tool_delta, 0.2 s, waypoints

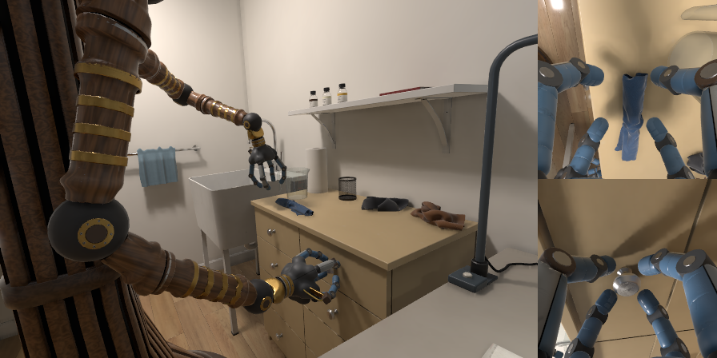R 159 449 789, 77 14 62, -52 70 49, 45, tips 0 -32 179, 31 0 178, 0 32 178, -32 0 178. L -9 241 1219, 21 97 12, 25 -17 95, 80, tips 0 50 179, 50 0 179, 0 -50 179, -50 0 179. Base. Camera 494, -1 18 98, 100 7 0

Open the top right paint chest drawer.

R500500500500500500503t500498501i503500501m500502501r498500501 L500500500500500500499t500500500i500500500m500500500r500500500
